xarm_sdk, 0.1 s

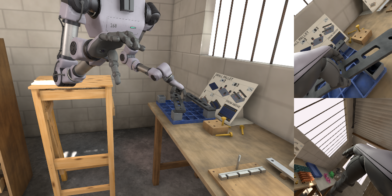R 484 -289 425, 83 -5 -56, 56 16 81, 96, tips 15 -12 123, 26 105 124, 5 106 125, -16 106 122, -40 102 103. L 217 333 126, 1 0 -100, -73 -68 -1, 52, tips 14 -14 124, 24 -80 125, 5 -81 125, -12 -42 56, -28 -39 51. Base. Camera 851 -569 482, -68 66 -31, 69 72 3
right.set_servo_cartesian([484.4, -288.9, 424.9, 124.6, 9.5, 92.7])
right.set_gripper_position(850)
right.move_thumb(15.0, -12.0, 123.1)
right.move_index(25.9, 105.5, 124.4)
right.move_middle(5.0, 106.3, 125.3)
right.move_ring(-16.1, 106.2, 121.7)
right.move_little(-39.7, 102.1, 103.2)
left.set_servo_cartesian([217.0, 333.0, 126.4, -179.6, -0.3, -46.9])
left.set_gripper_position(460)
left.move_thumb(14.4, -13.6, 124.4)
left.move_index(23.5, -80.4, 125.2)
left.move_middle(5.0, -80.7, 125.3)
left.move_ring(-11.7, -42.1, 56.2)
left.move_little(-27.6, -39.4, 50.9)
base.move(0.0, 0.0, 0.0)

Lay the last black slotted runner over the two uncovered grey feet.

right.set_servo_cartesian([484.5, -288.6, 424.9, 124.6, 9.5, 92.6])
right.move_thumb(15.0, -11.9, 123.1)
right.move_index(25.9, 105.4, 124.4)
right.move_middle(5.0, 106.2, 125.3)
right.move_ring(-16.1, 106.2, 121.8)
right.move_little(-39.7, 102.0, 103.2)
left.set_servo_cartesian([166.2, 345.2, 114.4, -179.6, -0.3, -35.4])
left.set_gripper_position(327)
left.move_thumb(19.4, -46.6, 116.4)
left.move_index(22.6, -63.8, 122.4)
left.move_middle(5.0, -64.0, 120.4)
left.move_ring(-11.7, -43.1, 55.2)
left.move_little(-27.6, -40.4, 50.9)
base.move(0.1, 0.0, 0.0)
